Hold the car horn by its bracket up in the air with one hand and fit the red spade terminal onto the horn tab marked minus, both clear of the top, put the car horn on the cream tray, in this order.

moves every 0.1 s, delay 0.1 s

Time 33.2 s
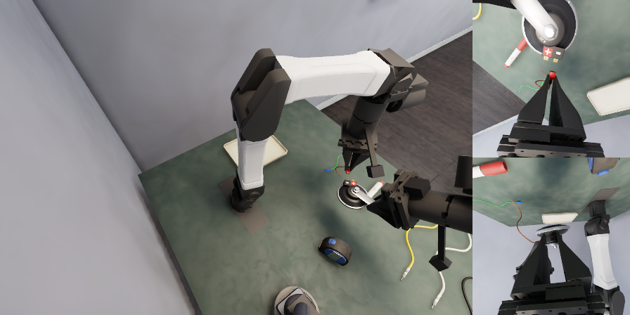C554 R581616308456562565423510437019 L579619330519598501405518525008

hold
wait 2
R501494503 L499501496499500501500
R502494503503500499500 L500502494499501502500
L500504493499502502500
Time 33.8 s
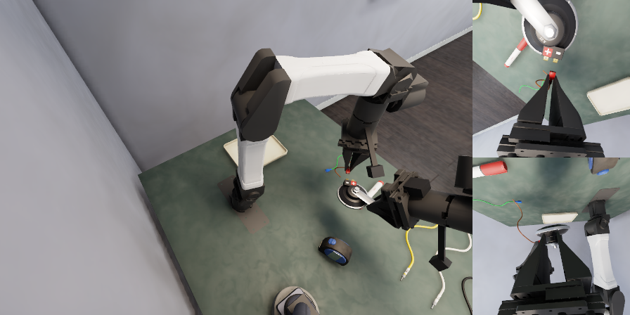C554 R582616308456562565423510437019 L579619329518598500405517526008

R503494503 L500505493499502503500
L500504494
R502493504 L500504495499501502500
L500502497
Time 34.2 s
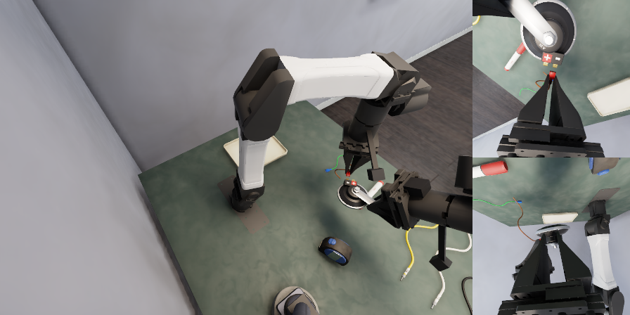C554 R582616308457562565422511438019 L580620327516599500405516528008

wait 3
R501496503502500500500 L499499498
L499498498499500499500
L499497498
L499497497
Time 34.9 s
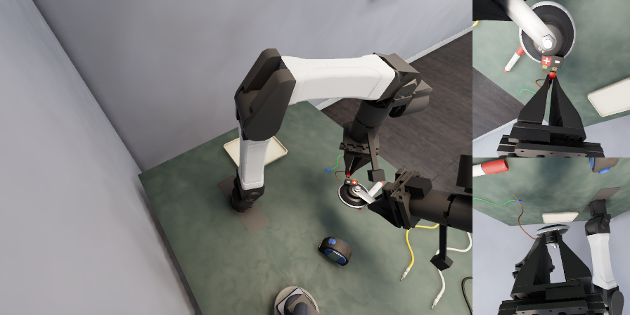C554 R582615308457562565422511438019 L580621327516599500405516528008

L499497497
hold
hold
L499498498499500499500
L499497497
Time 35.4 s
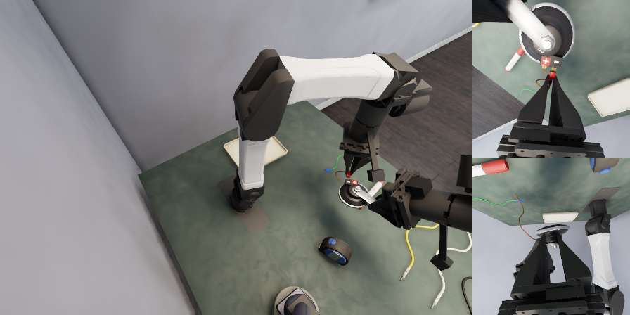C554 R582615308457562565422511438019 L580620327517599500405516528008

hold
L499498497
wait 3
L499499497
R501495503 L499499495499501500500
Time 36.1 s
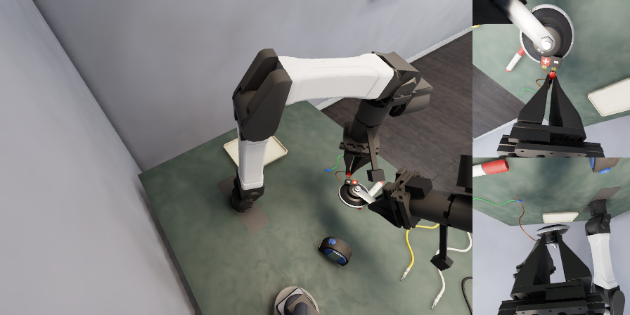C554 R582615308457562565422511438019 L579620327518598500406517529008

R502494505504500499500 L498498493498501500500
R504491508506501499500 L496498492497501501500
R506487514509502497500 L494497489494501502500
R509483519511503496500 L492497485492501502500
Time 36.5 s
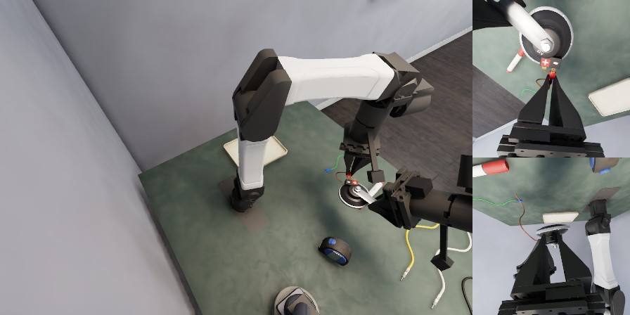C554 R583615308457562565422511438019 L579619326518598499406517530008

R509482521512503496500 L491497485492501503500
L492497485
hold
R508483520
R508482521512503497500 L493496484491501502500
R511476528516504495500 L493492475485501501500
R514469536521505494500 L494488465478502500500
R518461544526506493500 L493484455473506499500
R521453551530508491500 L492480447469509500500
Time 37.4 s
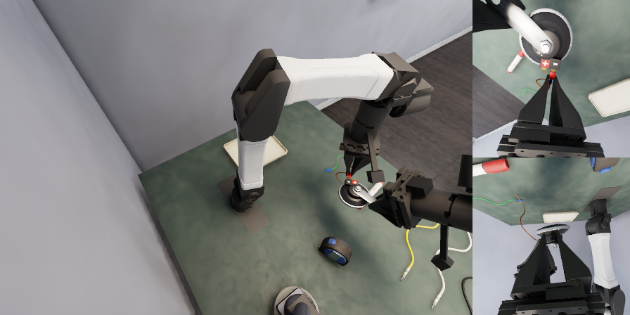C554 R584615309458562566422512439019 L579619325518598498406518530008

R524446557534509490500 L490477440465507501500
R526440561537510490500 L487474435461503502500
R526439562538510490500 L485473434459496504500
R526438562539510490500 L484473433457491505500
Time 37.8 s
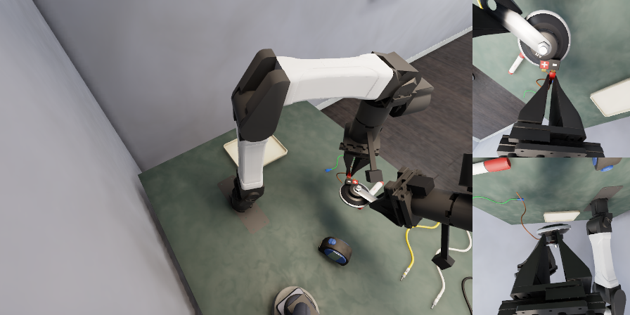C554 R584614309459562567421514440019 L579619324520598496407520531008

L484472434456496506500
L486472435457504505500
L488472434460513503500
L489473434463518501500
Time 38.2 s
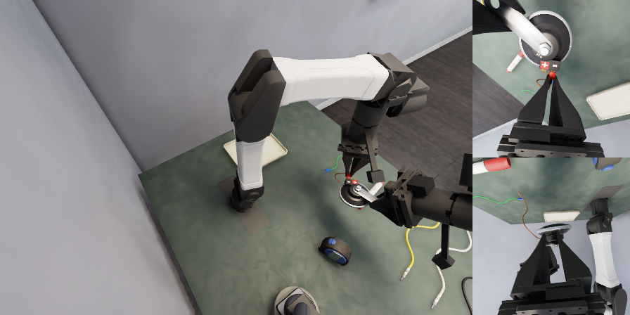C554 R584614310459561568421514440019 L579619324519598495406520527008

L488473433465513500500
L487474434464503501500
L485474436461493504500
L484473437457488507500
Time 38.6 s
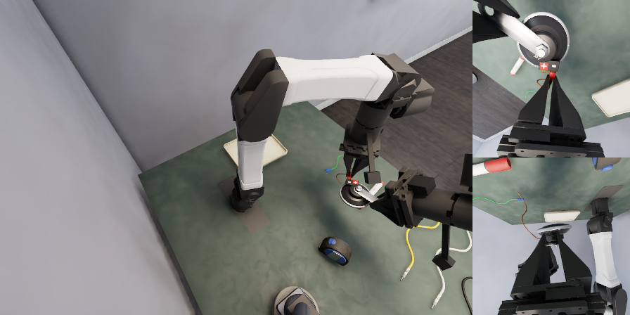C554 R584614309459562567421513440019 L579619323521598497408521534008

L484473437456494508500
L486472437456503507500
R525439562 L487472435460513504500
L488473435463518501500
